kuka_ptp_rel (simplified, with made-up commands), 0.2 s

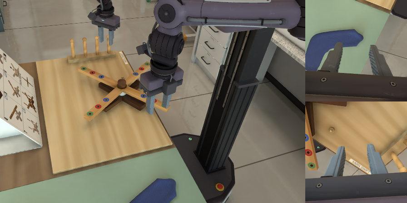R joints 100 52 -120 106 -67 0 98, 450 -256 1017, 0 0 -100, 70 -72 0, 36. L joints 121 60 -125 111 -77 11 61, 443 301 1120, 0 -1 -100, -97 -24 0, 44. Torso joints 887. Base. Camera 724 844 1674, -33 -68 -66, -93 36 9

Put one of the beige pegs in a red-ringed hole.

R: PTP_REL {A1 1.42, A2 6.67, A3 -1.83, A4 -2.26, A5 0.01, A6 0.77, A7 -10.97}
